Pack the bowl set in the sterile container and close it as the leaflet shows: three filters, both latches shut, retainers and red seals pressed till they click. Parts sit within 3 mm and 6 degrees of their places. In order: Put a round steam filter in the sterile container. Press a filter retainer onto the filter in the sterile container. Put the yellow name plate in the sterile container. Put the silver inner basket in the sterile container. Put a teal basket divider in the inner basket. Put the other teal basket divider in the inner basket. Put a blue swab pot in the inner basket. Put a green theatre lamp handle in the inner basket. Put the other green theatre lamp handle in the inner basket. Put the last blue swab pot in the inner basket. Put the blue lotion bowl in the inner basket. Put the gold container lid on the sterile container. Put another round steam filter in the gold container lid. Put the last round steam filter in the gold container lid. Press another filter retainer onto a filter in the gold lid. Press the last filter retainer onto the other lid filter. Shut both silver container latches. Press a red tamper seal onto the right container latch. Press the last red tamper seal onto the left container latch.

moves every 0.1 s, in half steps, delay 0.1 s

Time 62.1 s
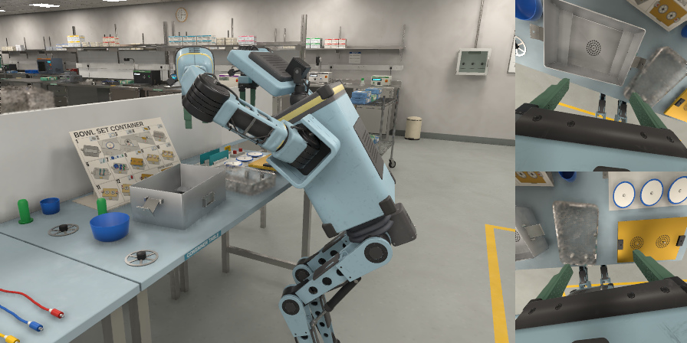C516 R490550658500600501532499595110e535522714 L450553568499600500531500595110e468524497

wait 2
R500502500 L500502500
Re501494502 Le500494497
Re502490503 Le499490496
Re504486505 Le499486496
Re502486506 Le501486494
R500502500e504484505 L500502500e501482494
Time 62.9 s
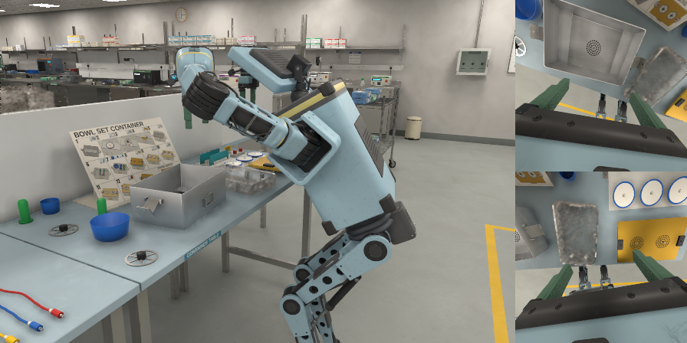C516 R490550658500600501532499595110e535521714 L450554568499600500531500595110e468523496

Re504482505 Le501480494
Re505478506 L500502500e501476494
R500502500e505476506 Le501474494
Re507474505 L500502500e502472493
Re505474503 Le502472493
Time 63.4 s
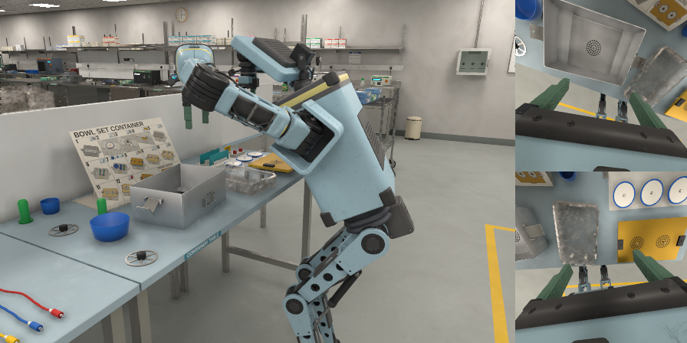C516 R490550658500600501532499595110e536515716 L450554568499600500531500595110e469517495

Re505472503 Le502472496
Re507470502 Le505468496
Re507472502 Le505470496
Re507472499 Le506470498
Re507472499 Le506472498
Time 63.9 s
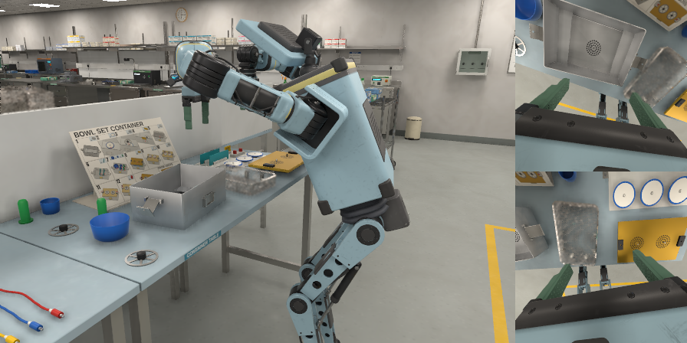C516 R490550658500600501532499595110e538508716 L450554568499600500531500595110e469509494

R500502500e508472497 Le504472499
Re509466495 Le510464500
Re511464494 L501502502e510460503
R500500500e512466493 L503500500e515464503
Re513468490 Le514466505
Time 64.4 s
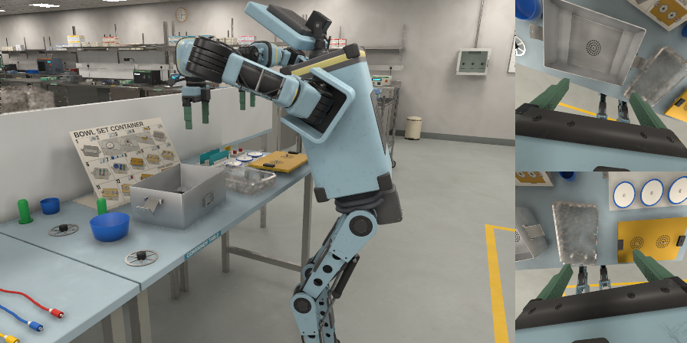C516 R490550658500600501532499595110e540499715 L450554568499600500531500595110e472500494

R500498500e513472490 L500498500e514470505
Re509482493 Le511482504
R500496500 L500496500
Re506488495 Le508490501
hold
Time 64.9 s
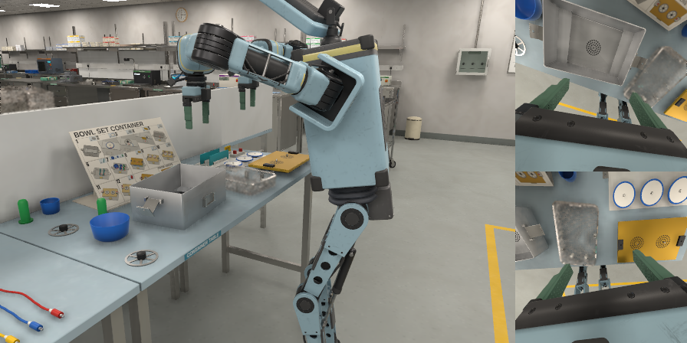C516 R490550658500600501532499595110e543493713 L450553568499600500531500595110e475493495

hold
hold
hold
hold
hold
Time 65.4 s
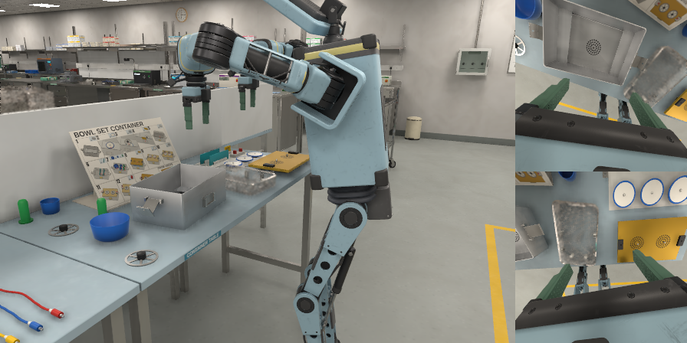C516 R490550658501600501532499595110e543492713 L450554568499600500531500595110e475493495

hold
R500498497
R501498492494502499500
R503500485490504497500
R504502479488508497500
R506500472483510495500e501502502
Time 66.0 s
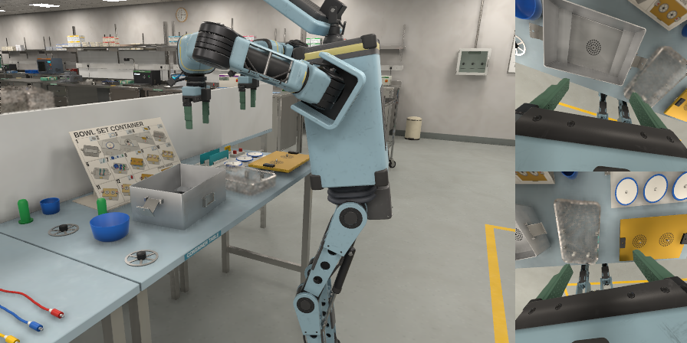C516 R490550657501600497533502594110e543493713 L450554568499600500531500595110e475493495

R508500465478510494500e502504503
R508498458474514493500e501510504
R509496453471516489500e499514506
R508490448469518489500e501512504
R506486442465522487500e502514506
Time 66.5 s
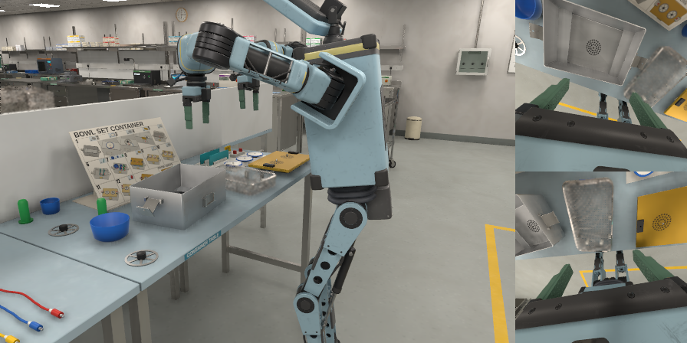C516 R492550647506597476544518588110e543495714 L450554568499600500531500595110e475493495

R504478441460526485500e503516508
R502472438457528480500e502520509
R498464438454530477500e502522509
R492456441453534476500e503522508
R486448443451538473500e505522509
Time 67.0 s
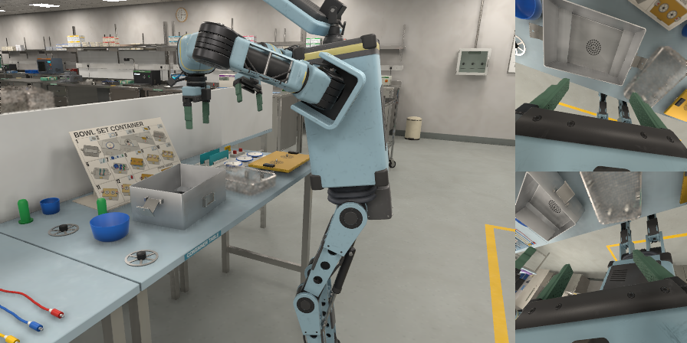C516 R493544630510580441568538563110e543499715 L450554568499600500531500595110e475493495

R479440450450540468500e505524509
R470436458448542462500e505526509
R460428468446544461500e507524509
R450430481445546456500e507528509
R441432496445546452500e507530509
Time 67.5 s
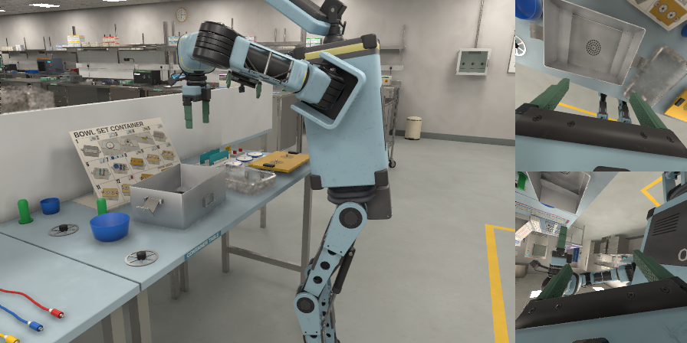C516 R486528618500542409594530514110e545505717 L450553568499600500531500595110e475492495

R432432510444548448500e507530509
R424442526444548442500e509530511
R416454543443548438500e510530510
R412466556442548436500e512530509
R413484568443548433500e512530509
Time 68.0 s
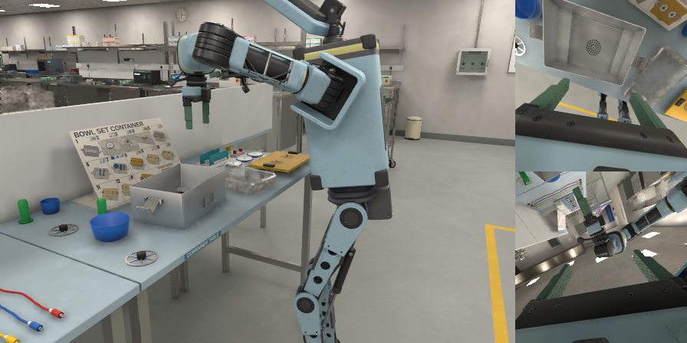C516 R467511622468501405592474469110e546512720 L450554568499600500531500595110e475493495

R414506578443546430500e512532509
R418524587442546426500e513532507
R427540592442546426500e516528508
R440564595442544423500
R453580593444542422500
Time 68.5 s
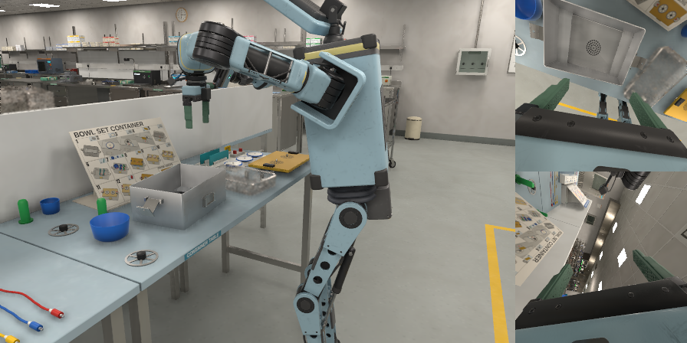C516 R445513643427492432536411472110e550519722 L450553568499600500531500595110e475492495

R467590591443544418500
R488596585445544416500e519516508
R508596578450542420500e519510508
R526588569455540423500e519502508
R538570559462540428500
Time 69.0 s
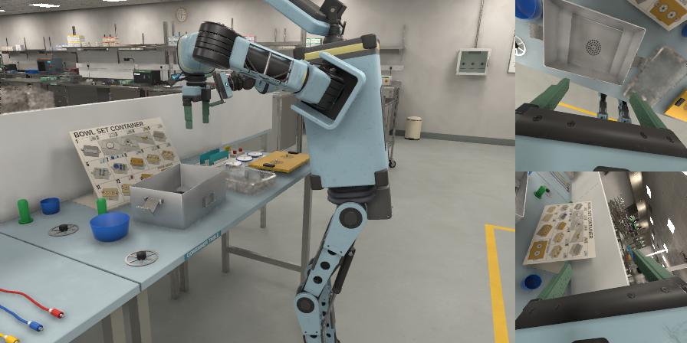C516 R438537666412528460461411523110e555524724 L450554568499600500531500595110e475493495

R551554552468538433500
R559538546476536440500
R563528542481536444500
R566516539485534448500
R569508540489534453500
